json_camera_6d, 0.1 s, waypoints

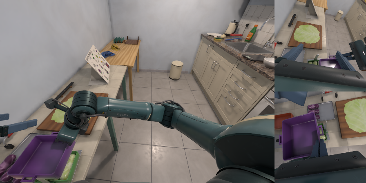R -264 169 415, -57 64 51, 0 -62 78, 3. L -386 92 361, 20 1 98, 97 11 -20, 110. Base. Head -25 38. Camera 625, 0 -79 -62
{"right": {"position": [-0.264, 0.169, 0.415], "rotation": [-0.818, -0.451, -0.357, 0.001, -0.622, 0.783], "gripper": 0.003}, "left": {"position": [-0.386, 0.092, 0.361], "rotation": [0.110, -0.994, -0.017, 0.973, 0.111, -0.200], "gripper": 0.110}, "base": [0.000, 0.000, 0.000], "head": [-0.438, 0.666]}

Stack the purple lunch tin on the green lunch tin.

{"right": {"position": [-0.275, 0.177, 0.406], "rotation": [-0.816, -0.434, -0.381, -0.042, -0.613, 0.789], "gripper": 0.000}, "left": {"position": [-0.430, 0.110, 0.365], "rotation": [-0.001, -0.997, 0.082, 1.000, -0.003, -0.018], "gripper": 0.110}, "base": [0.000, 0.000, 0.000], "head": [-0.438, 0.666]}
